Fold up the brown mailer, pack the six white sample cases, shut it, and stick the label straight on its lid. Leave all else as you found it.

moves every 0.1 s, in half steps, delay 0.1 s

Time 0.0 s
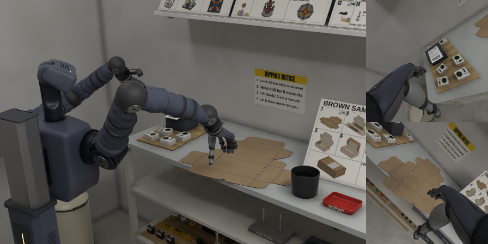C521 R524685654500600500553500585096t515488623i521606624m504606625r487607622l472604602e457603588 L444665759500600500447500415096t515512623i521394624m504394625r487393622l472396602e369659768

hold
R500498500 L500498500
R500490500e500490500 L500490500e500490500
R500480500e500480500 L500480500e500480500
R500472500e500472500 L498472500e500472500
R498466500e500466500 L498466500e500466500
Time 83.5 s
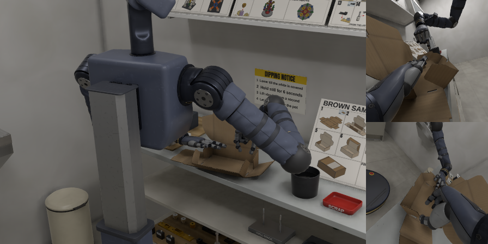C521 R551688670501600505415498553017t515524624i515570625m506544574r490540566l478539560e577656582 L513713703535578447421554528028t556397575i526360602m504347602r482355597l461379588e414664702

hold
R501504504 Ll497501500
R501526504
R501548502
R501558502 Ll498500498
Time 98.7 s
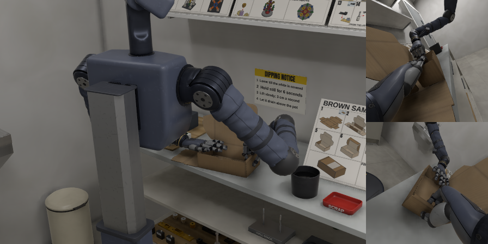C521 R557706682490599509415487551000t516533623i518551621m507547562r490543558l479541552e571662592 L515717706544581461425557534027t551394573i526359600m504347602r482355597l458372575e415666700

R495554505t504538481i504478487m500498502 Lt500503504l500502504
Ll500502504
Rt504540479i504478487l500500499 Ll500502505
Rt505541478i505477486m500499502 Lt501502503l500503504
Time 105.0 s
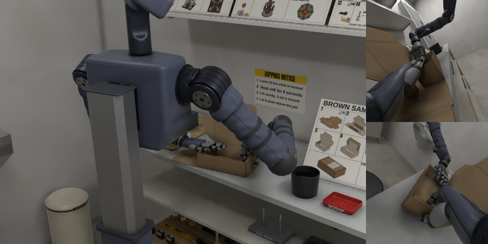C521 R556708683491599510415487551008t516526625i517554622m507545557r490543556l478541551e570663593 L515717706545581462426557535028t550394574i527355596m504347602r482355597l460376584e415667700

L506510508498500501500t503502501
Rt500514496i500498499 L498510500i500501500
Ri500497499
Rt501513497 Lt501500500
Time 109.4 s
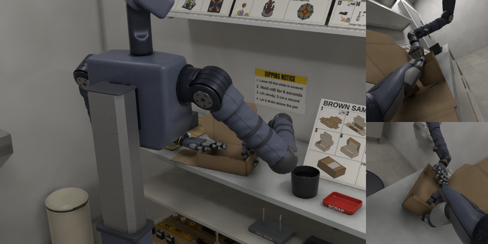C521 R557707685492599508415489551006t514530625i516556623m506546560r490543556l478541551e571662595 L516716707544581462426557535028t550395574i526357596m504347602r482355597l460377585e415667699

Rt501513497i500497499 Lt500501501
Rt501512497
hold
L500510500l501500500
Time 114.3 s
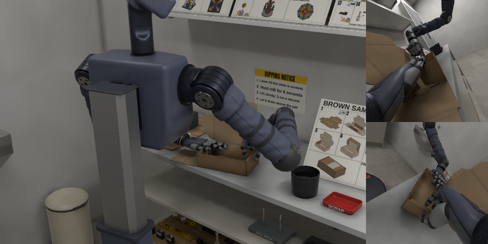C521 R557699684490599505413489549013t515527624i515565625m507543573r490541563l478540557e573660596 L516717707545581462426558535028t551394573i526357596m504347602r482355597l460376584e415667699

R453480532494500490500
R439494539494500490500r500499501l501500501 L496518501l500503503
R451518534496500493500r500499501
R470538522497500495500 L498518500
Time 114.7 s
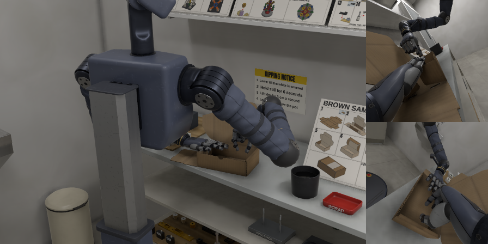C521 R548694689497600501413497549013t515527624i515566625m507543574r490541565l478539559e572660603 L516717707545581462426558535028t550394574i526357596m504347602r482355597l460377585e415667699

R486556509r500500501 Ll500502502
R495564505
R500558502
R499546504 Lt500501502
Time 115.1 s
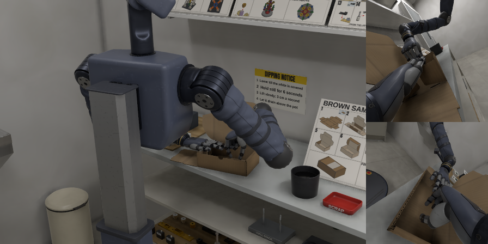C521 R543705692499600499413500549012t515527624i515566625m507543573r490540566l479540559e568663605 L516717707545581462426558535028t550394574i526357596m503347602r482355597l460379586e415667699

R499536504
R500528502m499500501 Lm502500500
R501524502
R502532500m499501501 Lm503500500
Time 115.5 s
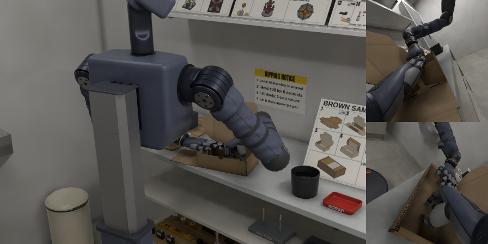C521 R543712692499600500413499549013t515527624i515566625m506543574r490540566l479540559e566665605 L516717707545581462426558535028t550395574i526357596m503347602r482355597l461379586e415667699

R502534500
Ll499500501
Rt500504499i500497499 Lm503499499
Rt500511498i501491498m501500497r500500497l500500498 Lm504499499l499500500
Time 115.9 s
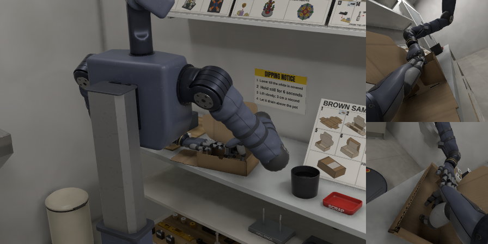C521 R542712692500600501413500549013t516526624i516565625m506544574r490540566l479540559e566665605 L516716707545580462426558534028t550395575i526357596m503347602r482355597l460378586e416667699

Rt501518495i502484495 L500516498t501501501l499500499
Rt502526492i504476492m500500497r500500497l501500497 L500494500
Ri502485494m500500497r500500497 L502468500l500500501
Rt498494503i497517505m500500502r500500502l500500502 L501448504m499500500
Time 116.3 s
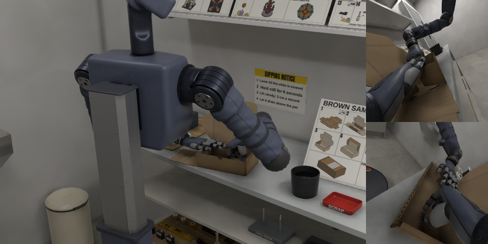C521 R544713692501600500413501549000t517537621i519547620m506544571r490540563l479540557e566665605 L516715706544581461425557534029t550395575i526357596m507346601r482355597l459377585e415667699

R499502504500500500500t497488505m500499504r500500502l500500502 L499516506500500500500t504500499m498500500l501500501
Rt496486505 Lt505500499m498500500
Rt497488503i499510502m500500502r500500502l500500502
Rt497490501i499507501 Lm499500500
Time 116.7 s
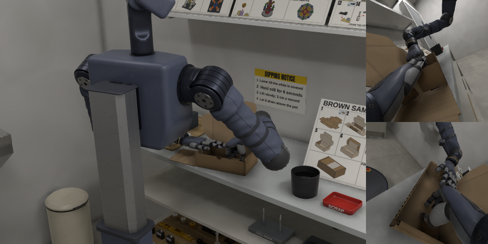C521 R543712693501600500413501549008t517530625i516564625m506543574r490540565l479540558e567665606 L515715707544581461426558534029t555396575i526357596m505347602r482355597l460377585e414667699

Rt496490501m500501500 L503502497
R505510497t496490501i499504501 Lm499500500
R502514499 L502498500
R500524498 L501488502
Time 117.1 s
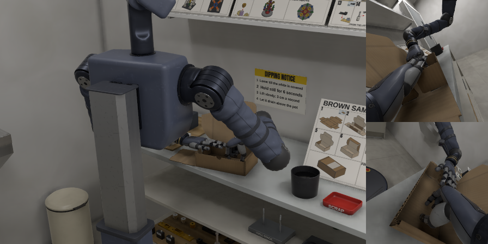C521 R544712692500600500413500549013t515527625i515567625m506544574r490540566l479539560e567665605 L516715707545581461426558534029t555396574i526357596m504347602r482355597l460377585e414667699

R499534498 L501472502502502500500
R499536496i499503501 L503456503
R499536498498498501500t496494500m499500500 L503448505501500502500e474480523
Rt497495500 L494444509505498505500
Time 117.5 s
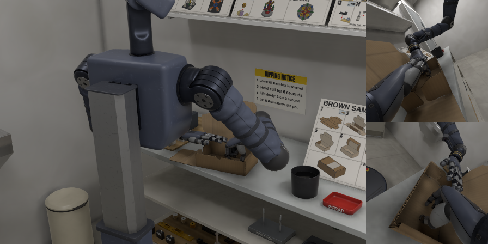C521 R543712693501600501413500550015t515524625i515565625m506544574r490540566l479539560e566665605 L515707706544581462426557535029t555396574i526357596m504347602r482355597l460377585e412666700

Rt497497500 L482442514508498510500
L465440518514498518500
Rt496500501m501500500 L451438525520496521500
Rt496501501i499507502 L442438528523494524500
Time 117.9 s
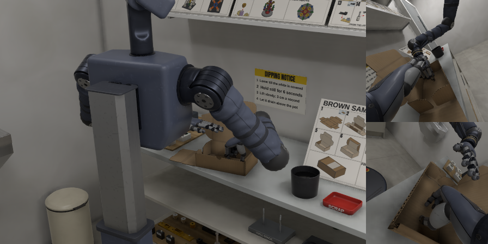C521 R543712693500600501413500549016t515523624i515564625m506544574r490540566l479539560e566665606 L509694709537588470420546538029t555396574i526357596m504347602r482355597l460377585e403658707

L438438529525494526500
R503536495t496502500i499508501 L438438529524494528500
L447446526521496523500
Rt496503500 L473472518511498513500
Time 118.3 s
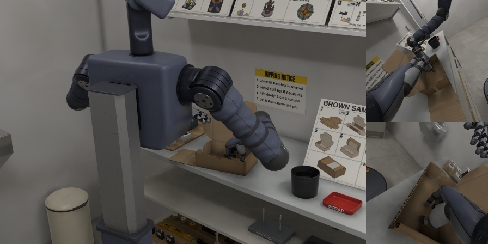C521 R543712693501600501413500549015t515524625i515565625m507544574r490540566l479539560e566665606 L494680715519598490411522541029t555396574i526357596m504347602r482355597l460377585e389643714

Ri500508501
Rt497503500 L505504505500500502500
hold
Rt496503499i499507501
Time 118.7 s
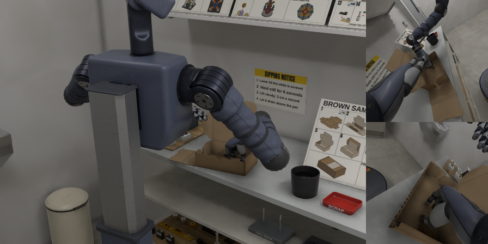C521 R543712693501600501413501549014t515525625i515567625m507544574r490540566l479539560e566665606 L491678716516599493410517541029t555396574i526357596m504347602r482355597l460377585e387639716

hold
Rt496504499
L506502508
L508504510
Rt497505500
Ri500506502
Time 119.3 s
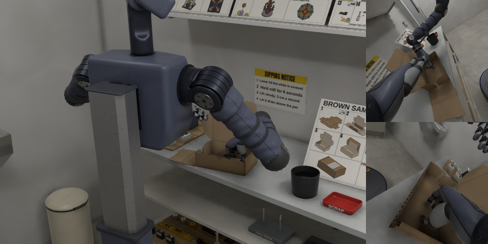C521 R543712693501600501413500549015t515525624i515567625m507544574r490540566l479539560e566665606 L492678716516599493410517541029t555396574i526357596m504347602r482355597l460377585e387639716

Rt497506500
hold
Rt497506499 Lt501500500i500500501
Lt513510506i498505507m500510509r500503503
Rt496506498 Lt523536522i494517517m499548524r501525517l501510509
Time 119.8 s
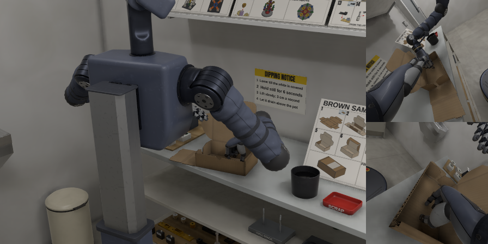C521 R543712693501600501413500549014t515526625i515567626m507544574r490540566l479539560e566665606 L492678716516599493410517541030t557396574i526357597m504347602r482355598l460377585e388639716

Rt496507498 Lt511565540i491528522m500592506r504576517l507547519
Lt474586544i491529519m502592466r507597480l516577497
Ri499506501 Lt445581528i495522511m503556449r507571451l516567467
Lm502517465r504528456l519531460
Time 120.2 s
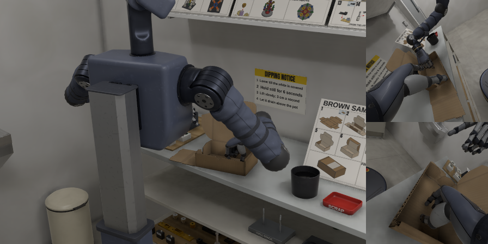C521 R543712693500600501413499549013t514527624i515566626m507544574r490540566l479539560e566665605 L492678716516599493410517541040t559473621i516387621m505450596r488449600l464449596e388639716

Rt498506499 Lt473527498r501504482l507505475
Lt487510497r500500494l501500492
Lt492504498l501500496
Lr500500497l500500498
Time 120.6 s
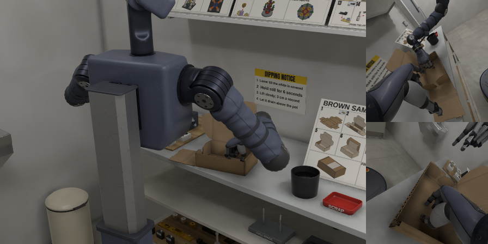C521 R543712693500600501413499549012t514527624i515566625m507544574r490540566l479539560e566665605 L492678716516599493410517541071t518511623i516394624m506457575r490460568l479461561e387639716

Rt499506499 Lt498501500
hold
hold
hold
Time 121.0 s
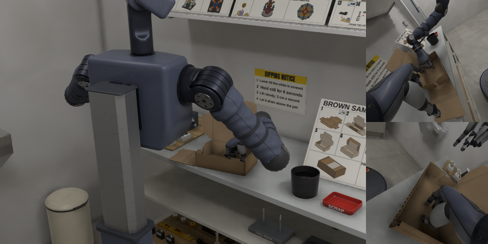C521 R543712693500600501413499549012t514527624i515566625m507544574r490540566l479539560e566665605 L492678716516599493410517541072t515513623i516394624m506457575r490460566l479461560e387639716

Rt500506499
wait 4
Rt501506499i500507501 L490548524501500504500t500488502i499514502
L478596542504500509500t500484501i499518497
L475612544504500511500t500486499i500516495
L481610539504500509500t500490494i501513485
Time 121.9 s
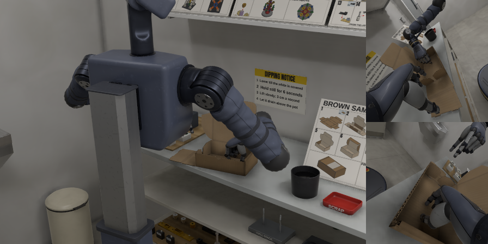C521 R543712693500600502413499549012t514528624i515567625m507544574r490540566l479539560e566665606 L489688720512599495410513541055t515502625i515408625m506457575r490460566l479461560e387641714

Ri499506501 L490604526t500489487i500504492e515526489
L497596512501500502500t501490485i500503493
L503574505t501492493i500503497
L506550501t500490502i502514491m500500498r500499498l500499498
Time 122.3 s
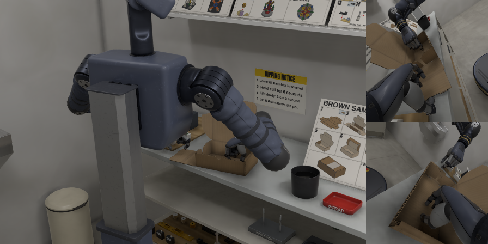C521 R543712693500600501413500549012t515528624i515567625m507544574r490540566l479539560e566665606 L485710725508600496409509541034t516487613i515419612m506457575r490460566l479461560e390648712

Ri499505502 L508524502t500500498i501501497m500499500r500499500l501500500
L511512498t500496497i501504499m500500499r500500499l501500500
R496536499t501505500 L518510494t500505496i499494502m500500501r500500501l500500501
R496536499 L522504493t500504497
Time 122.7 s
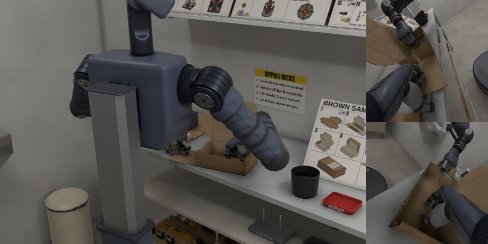C521 R543712693500600502413499549012t514527624i515566625m507544574r490540566l479539560e566665606 L487716725508600497409508541026t515482609i517425607m506456574r490460565l479461559e393650710

Ri498507501 L518502494t500505498i499496500
R497536497t501506499 L513498497500500502500
Ri498508501 L513488497502500511500
Rt502507499 L518476494508502520500t501499498
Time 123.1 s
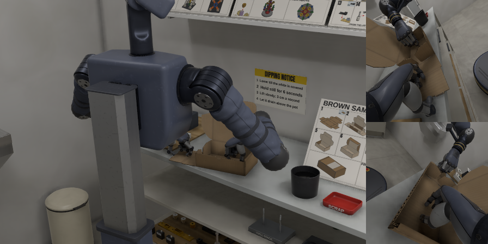C521 R543712693501600501413500549013t514526625i515564625m507544574r490540566l479539560e566665606 L489716724507600498409507541033t515487608i516422608m506456574r490460566l478461560e394651711

Ri498510502 L525466491511502525500
Rt502508499 L532464487512500527500
L539468481512500527500t501497497
R501536496i498511502 L544474478512500527500t500496497
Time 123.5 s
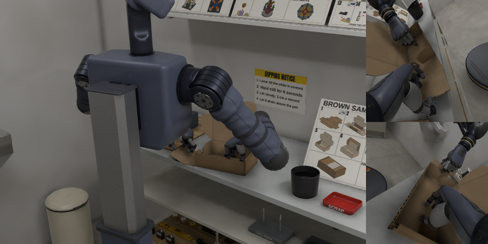C521 R542712693501600501413501549013t514525625i515564625m507544574r490540566l479539560e566665606 L490710723489599505410488541034t516488608i516422608m506456574r490460566l478461560e400647716

Rt503509498i499512501 L542480479510500521500t500495497
R501536494t503509498 L532486485505500514500
R501536494t503509498i498512501 L504492501495500495500t500496497
R501534496 L475498519487500476500
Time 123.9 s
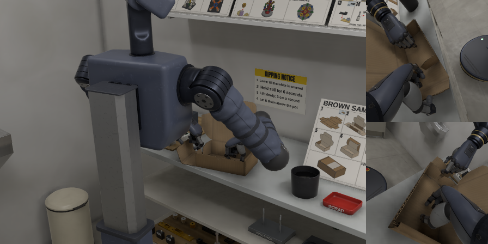C521 R543712693501600501413500549012t514528624i515566625m507544574r490540566l479539560e566665606 L497704719474596513413471540030t516484607i516422608m506456574r490460566l478461560e412646719

Ri498509502 L453516532482500463500t500502500
R497534497 L449538535478500456500t500504501
Rt503505500i498508502 L457552533476500455500
Rt502503500 L476556525479498458500
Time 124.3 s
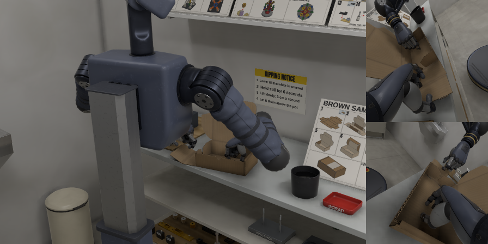C521 R543712693500600502413499549008t515531623i515566625m507544574r490540566l479539560e566665605 L489707723499600501409498542029t516483606i516422608m506456574r490460566l478461560e396647714

Rt501500500 L503538507489498475500
L525516489e511510496
Rt501498501 L534498485
Rt501497501i499512502 L534488487500500500500
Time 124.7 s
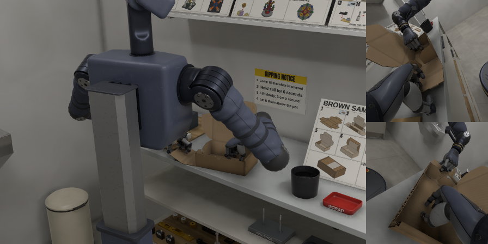C521 R543712693499600502413498549007t516532623i515565625m507544574r490540566l479539560e566665605 L489714724518598492411520541030t516484607i516422608m506456574r490460566l478461560e392652709

Rt501496501 L532472487
Rt501495501 L530454486
Rt500494501 L532444485
Rt500493502i498513502 L539440482
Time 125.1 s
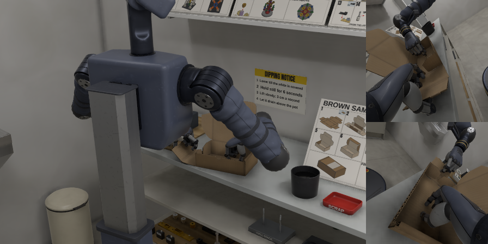C521 R543712693499600502413498549007t516532623i515565625m507544574r490540566l479539560e566665605 L496707720519598492411520541030t516484607i516422608m506456574r490460566l478461560e394651711

Rt500492502 L548444478t499500500
Rt499492502 L553450474
Rt499491502i498514502 L558462471
Rt499490502 L553474475
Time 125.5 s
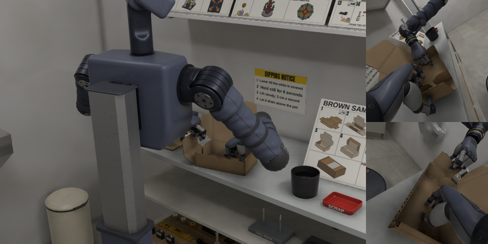C521 R543712693499600502413498549007t516532623i515565625m507544574r490540566l479539560e566665606 L503696716519598492411520540031t516485607i516422608m506456574r490460566l478461560e399649714

Rt499489502i498515502 L505502503
Rt499488502 L456528531e462492497
Rt498487502 L441542540
Rt498486502i498516502 L451540536
